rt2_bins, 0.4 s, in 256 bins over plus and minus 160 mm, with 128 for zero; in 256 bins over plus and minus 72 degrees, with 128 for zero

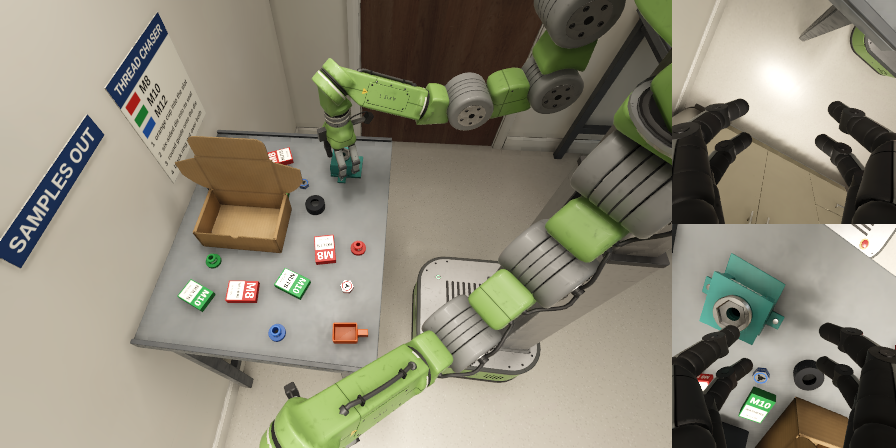R 515 -126 950, -1 -1 -100, -50 86 0, 73, tips 18 -48 147, 18 41 147, -18 41 147, -18 -41 147. L 472 528 950, 1 0 -100, -84 -55 -1, 73, tips 18 48 147, 18 -41 147, -18 -41 147, -18 41 147. Camera 394 524 1703, 13 -51 -85, -99 -13 -7

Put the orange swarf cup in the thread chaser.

0 190 128 105 128 128 157 158 128 139 128 128 123 128 128 123 128 128 133 128 115 78 120 129 128 62 170 128 118 128 128 138 128 128 138 128 128 118 128
